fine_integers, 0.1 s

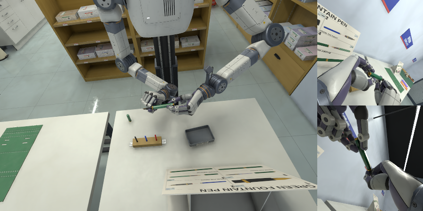R 432 -110 202, 77 -60 -20, 16 -12 98, 0, tips 36 62 105, 21 42 64, 6 40 64, -10 38 59, -22 37 55. L 437 5 240, -11 -98 -19, -99 11 1, 8, tips 15 -33 124, 24 -60 126, 6 -53 124, -10 -43 56, -22 -42 51. Base. Camera 863 4 755, -64 -7 -76, 2 99 -11
43206,-10975,20181,16365,7956,6520,0,3566,6221,10533,2069,4187,6354,561,3978,6380,-1014,3783,5864,-2205,3724,5467,43730,510,23975,12609,-14024,10307,847,1473,-3266,12366,2395,-5973,12600,627,-5253,12394,-991,-4310,5607,-2191,-4173,5069,0,0,0

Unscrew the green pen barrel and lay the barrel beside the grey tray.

43235,-10953,20183,16354,7943,6489,0,2866,8121,8033,1975,4106,6328,561,3981,6372,-1021,3791,5857,-2154,3719,5476,43916,458,24080,11273,-15559,11673,2729,1473,-2166,12366,2395,-7073,12500,627,-6953,12394,-991,-4110,5907,-2191,-3973,5469,0,0,1
